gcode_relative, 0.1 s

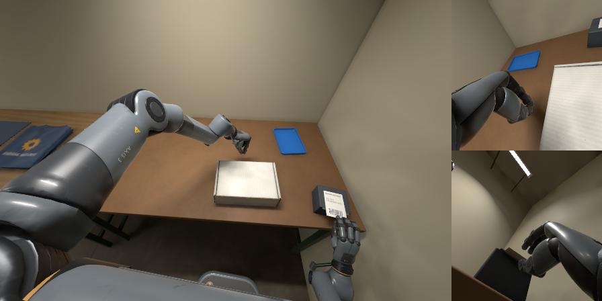R 404 -395 75, 99 -11 -4, 4 0 100, 22, tips 17 28 123, 25 67 124, 6 67 124, -15 68 121. L 670 5 128, -11 -10 -99, -73 69 1, 0, tips 14 -38 122, 24 -47 124, 6 -44 69, -13 -41 62. Base. Head 9 49. Camera 127 12 745, 65 10 -75, 15 -99 0

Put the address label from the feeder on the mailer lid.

T1 G91 G1 X2.5 Y0.0 Z0.1 A0.0 B0.0 C0.0 S26.7
T1 M100 (index) -0.1 -1.0 0.0
